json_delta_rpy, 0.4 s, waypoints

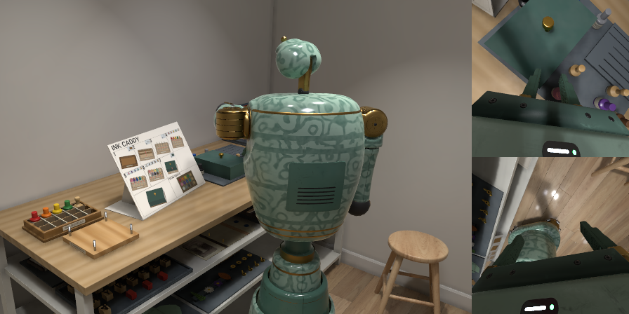R 351 -216 691, 0 0 -100, 0 -100 0, 110. L 577 117 942, 16 56 -82, 96 -27 1, 36. Base. Camera -1327 395 1573, 94 -12 -32, -12 -99 2

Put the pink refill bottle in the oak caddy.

{"right": {"position": {"x": -0.1, "y": 1.3, "z": -0.2}, "rotation": {"roll": 0.0, "pitch": -0.2, "yaw": 0.0}}, "left": {"position": {"x": -0.2, "y": 0.6, "z": 0.3}, "rotation": {"roll": 0.5, "pitch": -0.3, "yaw": -0.3}}, "base": {"forward": 26.8, "left": -28.4, "turn_left": 0.1}}
